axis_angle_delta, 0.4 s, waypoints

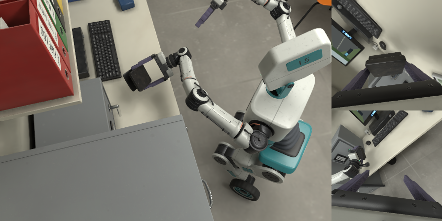R 577 -249 205, 33 62 -71, 15 -78 -61, 128. L 700 175 132, 61 71 -34, -64 20 -74, 115. Camera 125 818 1472, 24 -37 -90, -86 -52 -2

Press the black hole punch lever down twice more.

right position: 0.0 0.0 0.0
left position: -2.4 -0.5 0.3; rotation: -0.57 -0.62 0.54 25.2; gripper: 10.5
